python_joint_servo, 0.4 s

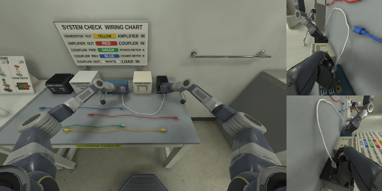R joints 36 70 -79 54 107 -44 -108, 705 -160 40, 68 4 -73, -5 100 0, 13, tips 16 27 107, 21 66 108, 6 44 64, -10 43 56, -22 42 51. L joints 37 71 -82 56 109 -44 -110, 700 162 40, 69 -4 -73, 7 100 1, 13, tips 19 -27 107, 18 -66 108, 6 -44 65, -10 -42 57, -22 -41 51. Torso joints 519. Base. Head 0 44. Camera 117 0 564, 72 0 -70, 0 -100 0
right.servo_j([0.621, 1.223, -1.387, 0.950, 1.871, -0.772, -1.892])
right.gripper.move(0.013)
right.move_thumb(0.016, 0.027, 0.107)
right.move_index(0.021, 0.066, 0.108)
right.move_middle(0.006, 0.044, 0.064)
right.move_ring(-0.010, 0.043, 0.056)
right.move_little(-0.022, 0.042, 0.051)
left.servo_j([0.641, 1.236, -1.427, 0.972, 1.909, -0.761, -1.914])
left.gripper.move(0.013)
left.move_thumb(0.019, -0.027, 0.107)
left.move_index(0.018, -0.066, 0.108)
left.move_middle(0.006, -0.044, 0.065)
left.move_ring(-0.010, -0.042, 0.057)
left.move_little(-0.022, -0.041, 0.051)
torso.move(0.519)
base.move(0.000, 0.000, 0.000)
head.move(0.001, 0.767)

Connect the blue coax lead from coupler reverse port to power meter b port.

right.servo_j([0.625, 1.226, -1.389, 0.959, 1.868, -0.772, -1.884])
right.gripper.move(0.014)
right.move_thumb(0.017, 0.027, 0.107)
right.move_index(0.018, 0.068, 0.108)
right.move_middle(0.006, 0.044, 0.073)
right.move_ring(-0.010, 0.042, 0.064)
right.move_little(-0.021, 0.039, 0.058)
left.servo_j([0.645, 1.240, -1.428, 0.980, 1.907, -0.761, -1.907])
left.move_thumb(0.018, -0.027, 0.106)
left.move_index(0.017, -0.067, 0.108)
left.move_middle(0.006, -0.043, 0.074)
left.move_ring(-0.010, -0.040, 0.064)
left.move_little(-0.021, -0.039, 0.058)
base.move(0.000, 0.000, -0.001)
